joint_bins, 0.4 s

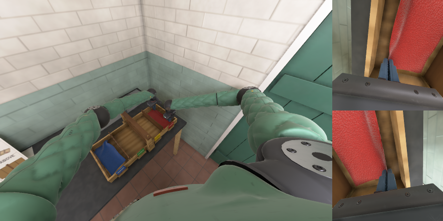R joints 60 48 -94 98 61 -69 31, 705 -274 35, 2 -5 -100, 44 -89 5, 3. L joints 66 -3 -97 45 -103 66 78, 891 -181 34, 2 -5 -100, -45 89 -5, 3. Torso joints 927. Base. Head -20 48. Camera 142 -34 863, 62 -23 -75, -34 -94 0

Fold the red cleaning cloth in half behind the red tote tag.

128 129 128 128 128 128 128 12 128 128 128 128 128 128 128 10 128 128 128 128 128 128
